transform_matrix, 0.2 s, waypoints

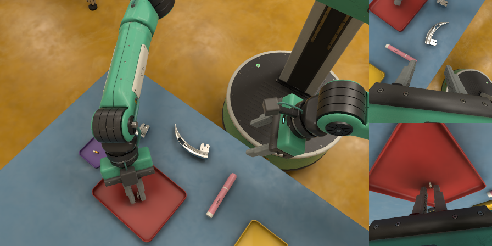R 824 -163 822, 32 40 -86, -77 63 0, 14. L 595 3 956, 18 -47 -86, -93 -37 1, 60. Camera 915 35 1610, -36 -24 -90, -57 82 0
right matrix: -0.547 -0.773 0.322 0.824 -0.662 0.634 0.398 -0.163 -0.512 0.005 -0.859 0.822; gripper: 0.014
left matrix: 0.320 -0.930 0.181 0.595 -0.800 -0.367 -0.474 0.003 0.507 0.006 -0.862 0.956; gripper: 0.060

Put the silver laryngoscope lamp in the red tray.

right matrix: -0.546 -0.773 0.322 0.824 -0.662 0.634 0.399 -0.163 -0.513 0.004 -0.859 0.835
left matrix: 0.320 -0.930 0.181 0.595 -0.801 -0.367 -0.473 0.003 0.507 0.006 -0.862 0.956
